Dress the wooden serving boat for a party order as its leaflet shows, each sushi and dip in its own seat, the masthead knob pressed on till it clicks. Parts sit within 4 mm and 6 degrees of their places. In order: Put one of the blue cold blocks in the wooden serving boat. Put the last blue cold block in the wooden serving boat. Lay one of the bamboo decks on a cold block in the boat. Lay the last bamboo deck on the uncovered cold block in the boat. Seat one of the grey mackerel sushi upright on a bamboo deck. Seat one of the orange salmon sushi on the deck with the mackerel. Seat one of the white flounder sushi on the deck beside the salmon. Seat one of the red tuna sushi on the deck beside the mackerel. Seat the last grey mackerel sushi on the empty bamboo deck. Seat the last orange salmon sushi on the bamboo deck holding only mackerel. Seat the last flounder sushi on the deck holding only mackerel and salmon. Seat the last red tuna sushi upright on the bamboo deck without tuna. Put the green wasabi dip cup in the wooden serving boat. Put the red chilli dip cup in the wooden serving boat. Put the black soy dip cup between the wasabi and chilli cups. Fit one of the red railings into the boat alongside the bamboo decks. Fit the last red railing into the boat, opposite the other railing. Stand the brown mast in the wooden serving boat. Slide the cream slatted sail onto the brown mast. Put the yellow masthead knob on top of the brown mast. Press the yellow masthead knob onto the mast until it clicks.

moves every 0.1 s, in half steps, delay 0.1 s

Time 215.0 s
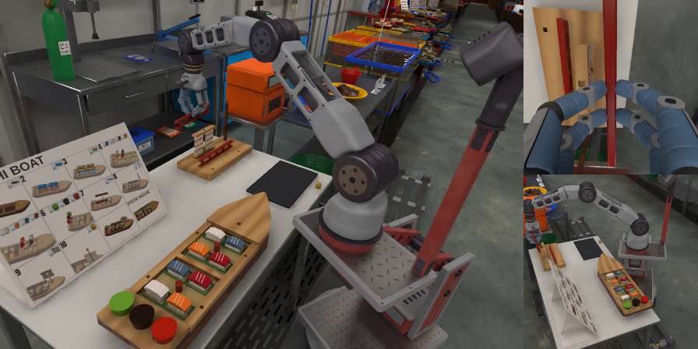C531 R448622556501600499409501542006t518490646i518512646m482511646r482489646e513542494

R510484394498502499500
R510488394
R510490394
R511494392500502500500
R511496392
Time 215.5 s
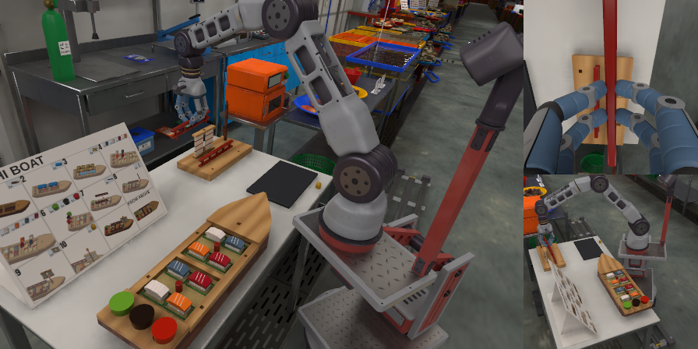C531 R451619531501600499410501543006t518490646i518512646m482511646r482489646e520523476

R508498393
R508500393
R510502394500502500500
R510504394
R510506394
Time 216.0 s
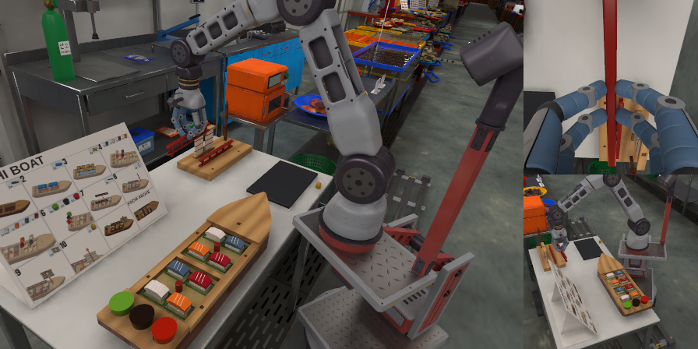C531 R454619502501600500410500544006t518490646i518512646m482511646r482489646e527513460

R510508394
R510508394498502499500
R510510394
R510512394
R510516394
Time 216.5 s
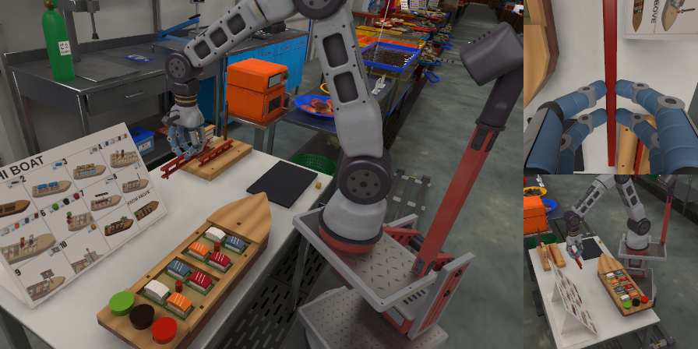C531 R457621471501600500411501545006t518490646i518512646m482511646r482489646e532507447

R510516394500502500500
R510518394
R509518396
R509520396
R511520397499502502500
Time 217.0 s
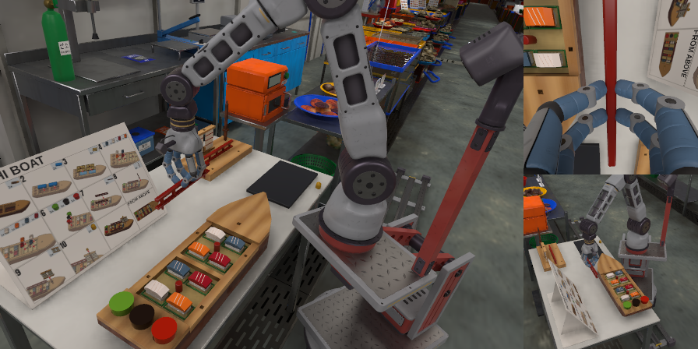C531 R460626442501600500411501546006t518490646i518512646m482511646r482489646e534505437

R511522397
R509524396
R508528397498502499500
R509528407
R508532421
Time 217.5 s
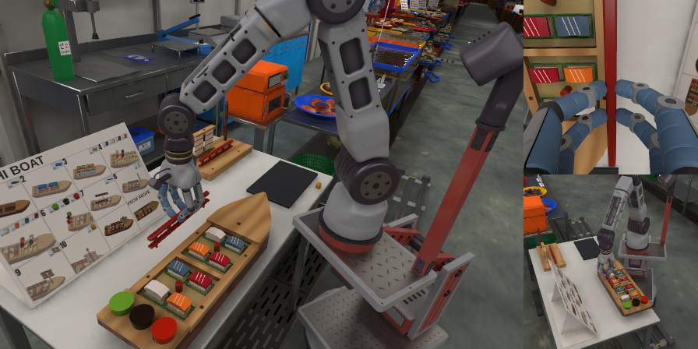C531 R463633414501600500412500547006t518490646i518512646m482511646r482489646e532506426

R506534448
R503534476
R501522494
hold
hold
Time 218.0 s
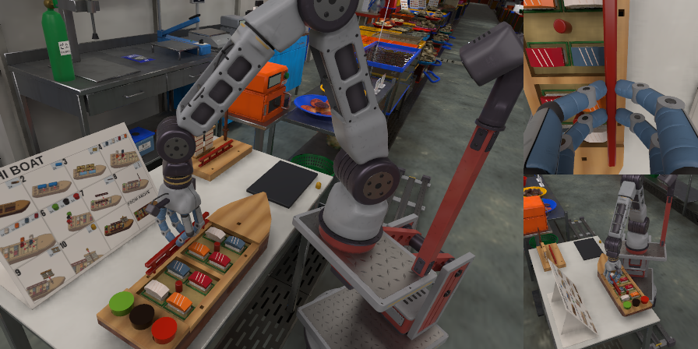C531 R464640405501600500412501548006t518490646i518512646m482511646r482489646e527509421

hold
R492500502
R485500502497500501500
R482502503
R484502504497500501500
R489508503
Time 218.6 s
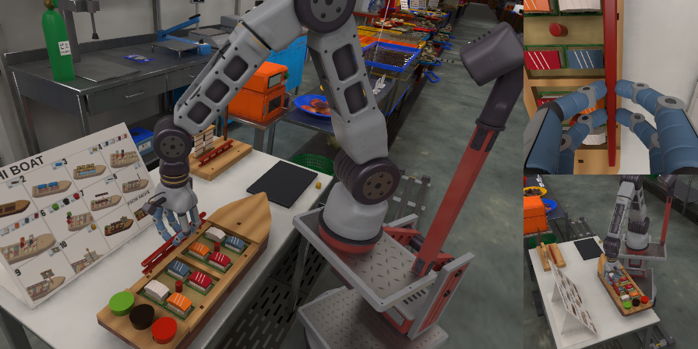C531 R462640405500600498412501548006t518490646i518512646m482511646r482489646e526510421

R497512501
R500514500
R500512500
R500512500
R500512500t500511495i501482492m501483492r501517492
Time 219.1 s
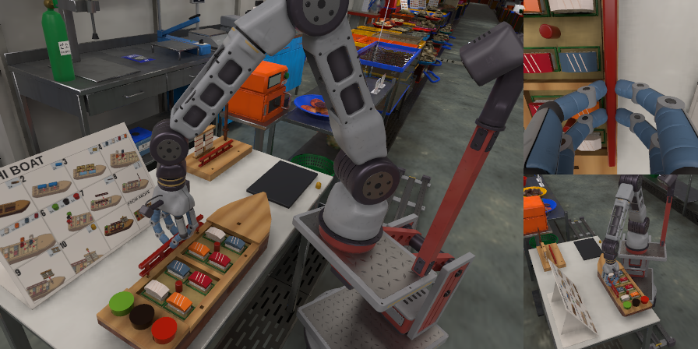C531 R461643406500600498412501547006t518490646i518512646m482511646r482489646e523511421

R500512500t500504499i500494498m500494498r500506498
R500512500t500499500i500501500m500501500r500499500
R500512500
R500510500
R500506500t500500499i500500499m500500499r500500499
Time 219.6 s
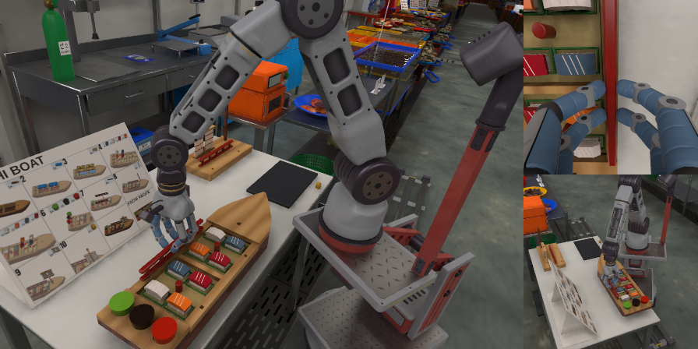C531 R460646406500600498412501547010t518488646i518514646m482513646r482487646e521512420

Rt500497500i500502500m500502500r500498500
Rt500497500i500503500m500503500r500497500
Ri500502500m500502500
Rt500498500r500498500
Rt500496500i500503500m500503500r500496500
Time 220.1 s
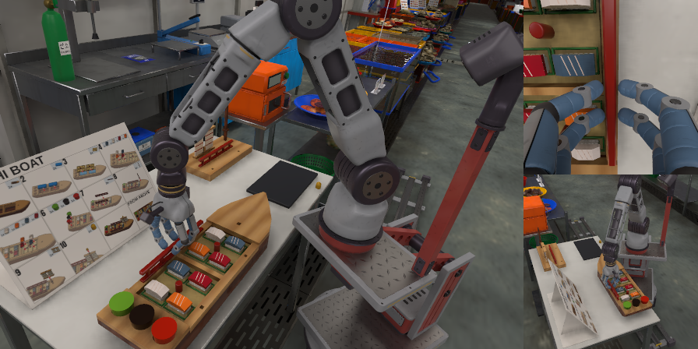C531 R460647406500600498412501547016t518485646i518516646m482516646r482485646e521513420

hold
Ri500503501m500503501r500497501
R500498500
R500484500
R501468505t500499501
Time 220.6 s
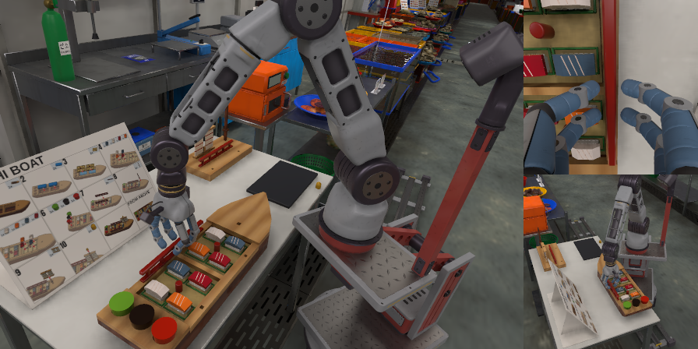C531 R460647406500600498412501547023t518481646i518520647m482519647r482481647e521513420

R504452524
R507446546501500503500t500499500i500501500m500501500r500499500
R510462573502500504500t500499500
R511486595504500505500
R513500606504500505500m500501500
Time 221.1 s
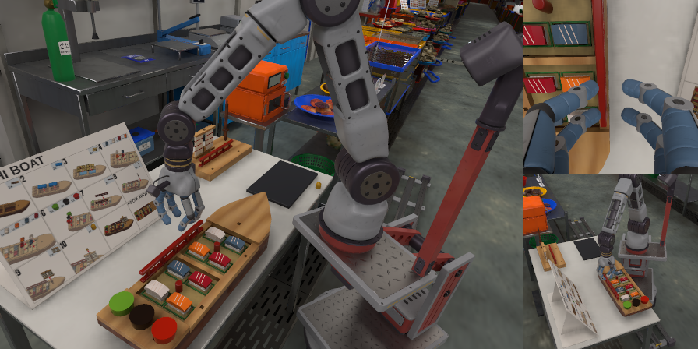C531 R462636418498600499412499547025t518479647i518521647m482520647r482480647e530507426

R516500605506500506500
R514500604506500506500
R514500604505500508500
R514500604503500507500
R514500604504500505500
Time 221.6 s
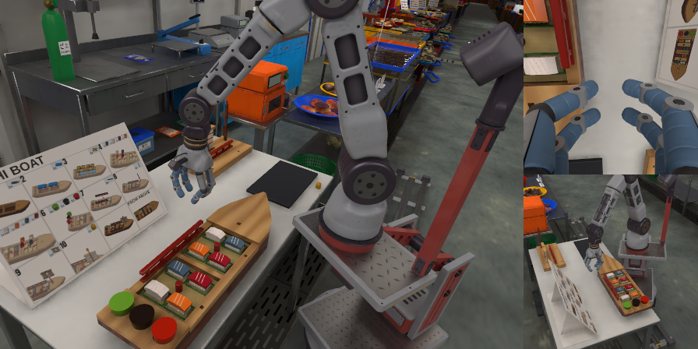C531 R465636446492600502412492547026t518479647i518521647m482521647r482479647e534505436

R513502606506502506500
R514500604506502506500
R514500604506500506500
R514500604506500506500
R514502604504500505500
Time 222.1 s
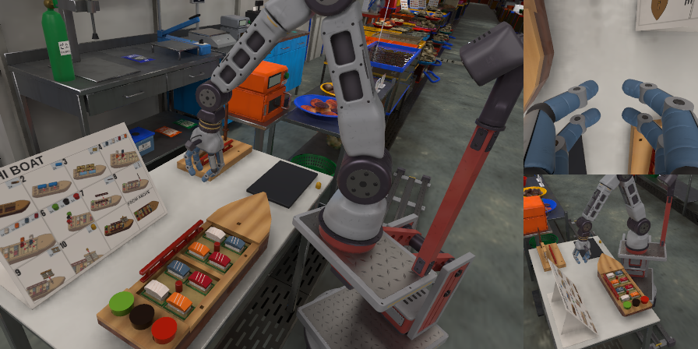C531 R468636475487599505413486547026t518479647i518521647m482521647r482479647e537505447

R513500603504500505500
R512500605506500506500
R513500606506502506500
R513502606505502508500
R514500604505500508500
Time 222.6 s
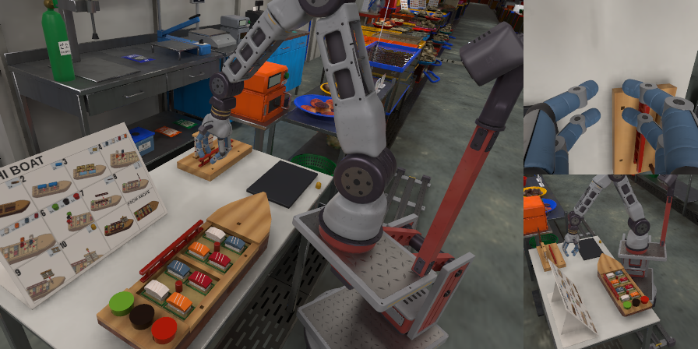C531 R471636500482598508414480547026t518479647i518521647m482521647r482479647e537507458

R514500604504500505500
R513500606504500505500
R513502606506500506500
R514502604506500506500
R512506596504502505500
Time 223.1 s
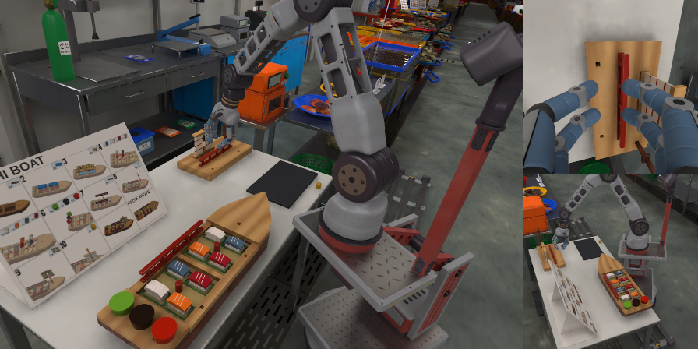C531 R474636532476596512415473546026t518479647i518521647m482521647r482479647e537512472

R511512583504502505500
R508522554502500504500
R503526525
R500520507
hold
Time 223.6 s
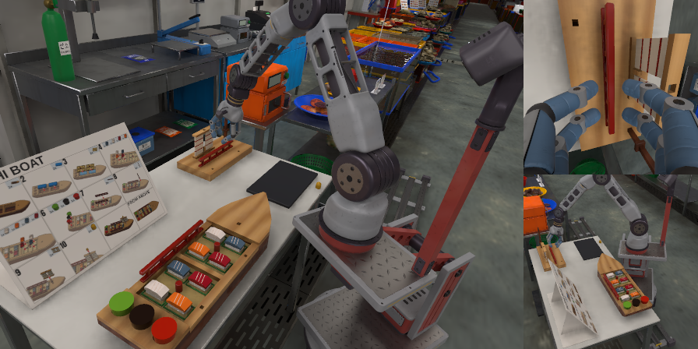C531 R476641547473595513416470546026t518479647i518521647m482521647r482479647e536518483

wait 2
R500500500
R500502500
R497510501502500501500
R493522503
R490536505503502499500
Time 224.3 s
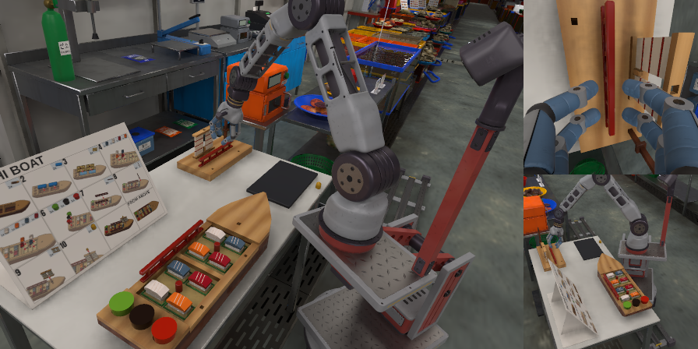C531 R476642547473595514417470546026t518479647i518521647m482521647r482479647e536519483

R487544506
R487544506
R490536505t500502500i500498500m500498500r500502500
R492528505t500505500i500495500m500495500r500505500
R495522504t500505499i500493498m500493498r500507498
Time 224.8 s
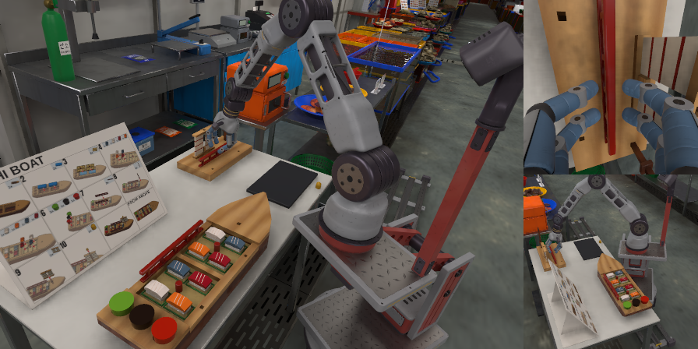C531 R473653549473595515417469546025t518480647i518520647m482521647r482480647e531524488

R496512502t500501500i500498500m500499500r500502500
R497504501t500502499i500497499m500498499r500503499
Rt500507498i500490497m500490497r500510497
Rt500501500i500499500m500500501r500501500
Rt500499501i500502501m500503501r500498501
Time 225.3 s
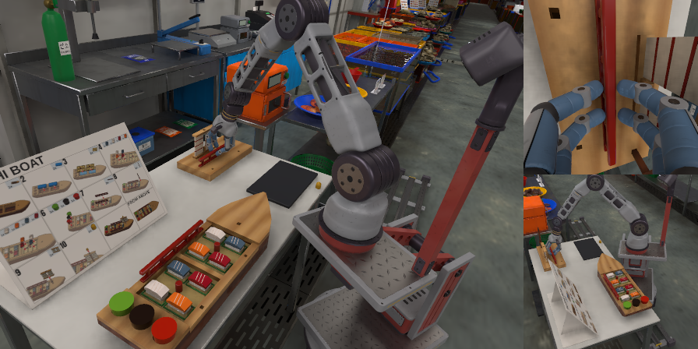C531 R472656549473595515417469546012t518486646i518513646m482514645r482487646e529526490

Rt500504499i500494498m500494498r500507498
Rt500511496i500483493m500483493r500517493
Rt500516493i500476489m500477489r500524489
Ri500478489
Ri500480490m500481491
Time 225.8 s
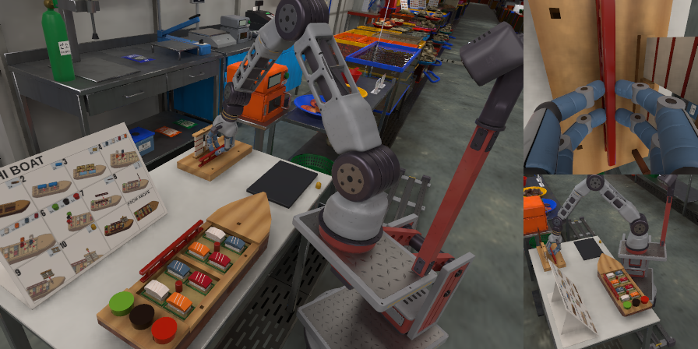C531 R472656549473595515417469546008t518488646i518512645m482512645r482488646e529526490

Rr500522489
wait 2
R500482500
R500464500
R500440493
R502430478
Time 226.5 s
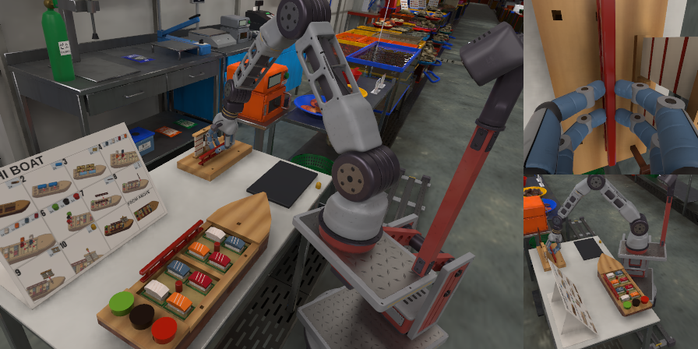C531 R472652549473595515417469547007t518488646i518511645m482511645r482488646e530524488

R506438448498500499500
R507462418498500496500
R509474400498500496500
R509476396498500496500
R512478395496500495500
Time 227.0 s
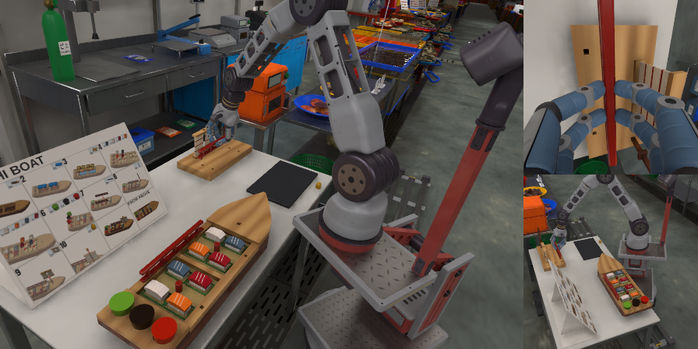C531 R474639533475596515417471547007t518488646i518511645m482511645r482488646e536513474

R510480394497500493500
R510482394497498493500
R510484394496498495500
R511486392496500495500
R511486392496500495500
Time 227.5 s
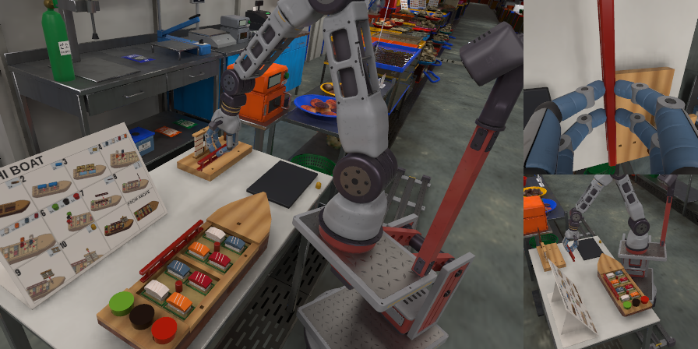C531 R477634508479597513415475547007t518488646i518511645m482511645r482488646e543505457

R510488394496500495500
R510490394496500495500
R511494392496500495500
R511494392496500495500
R510496394
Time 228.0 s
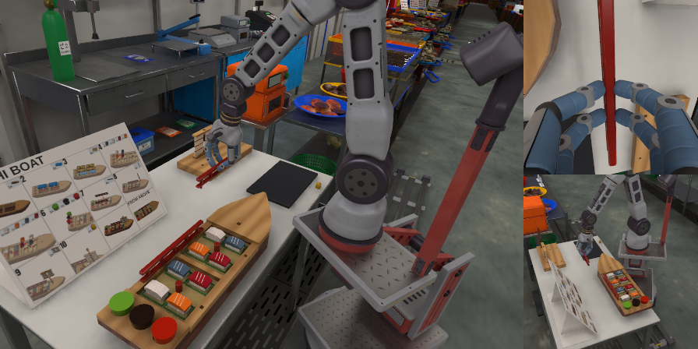C531 R481631476483598510414480548007t518488646i518511645m482511645r482488646e550500443

R508498393496498495500
R509500391496498495500
R511502392496500495500
R510502394496500495500
R508504393496500495500
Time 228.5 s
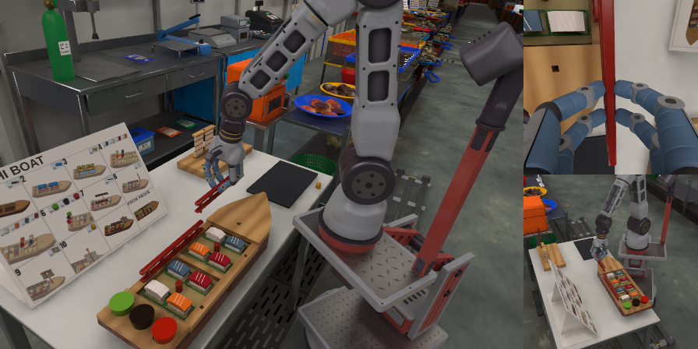C531 R484630450487599509413484548007t518488646i518511645m482511645r482488646e556499435

R509506391496500495500
R509510391496500495500
R508512393496500495500
R508512393493500496500i500481491r500523488
R508514393493500496500
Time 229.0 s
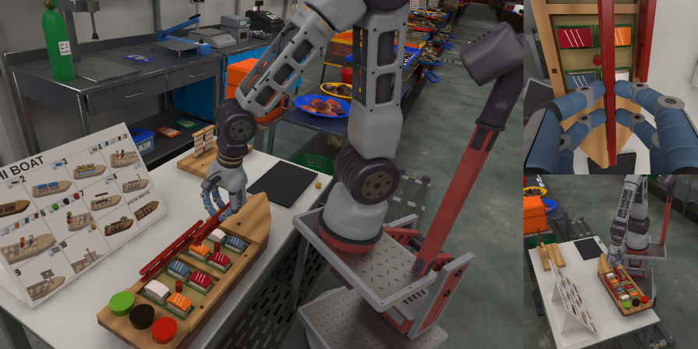C531 R487632418491599507413489548007t518488646i518511645m482511645r482488646e554499428

R507516395496500495500
R508520402496498495500
R507524415
R504530446497500498500
R501534475
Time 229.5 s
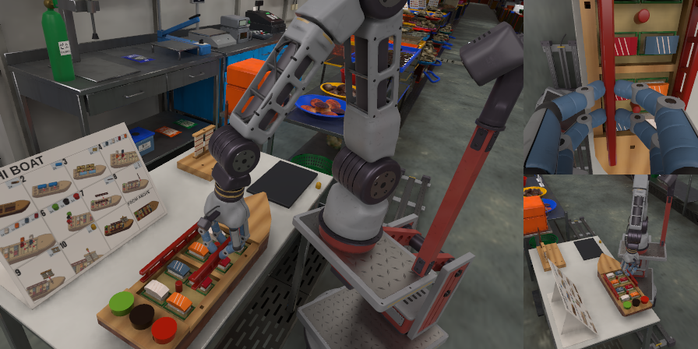C531 R490636394494600504412493548007t518488646i518511645m482511645r482488646e547502418

R498522492
R498508499
hold
hold
R505500496501500503500
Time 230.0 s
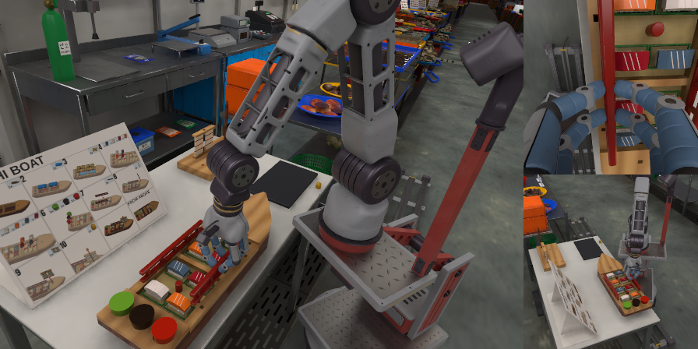C531 R491642388495600503412494548007t518488646i518511645m482511645r482488646e543503414

R510498495501502505500
R513498494503502507500
R513500494503502507500
R508504495
R504506498501500503500t500515492i500482492m500482492
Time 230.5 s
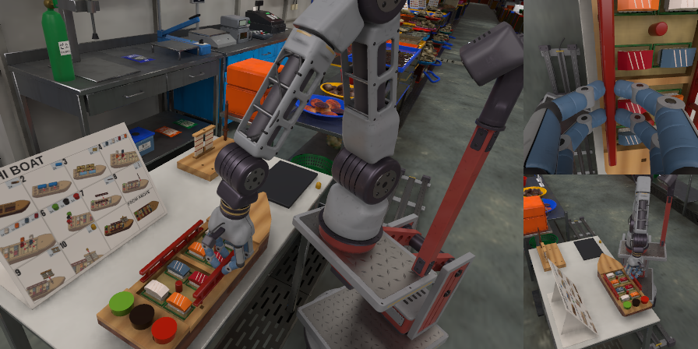C531 R493642387491599505413490549007t518488646i518511645m482511645r482488646e546503414

R500510500
R500510500
R499512502
R500512500t500511495i500486494m500486494r500518491
R500512500t500504498i500495498m500495498r500506497
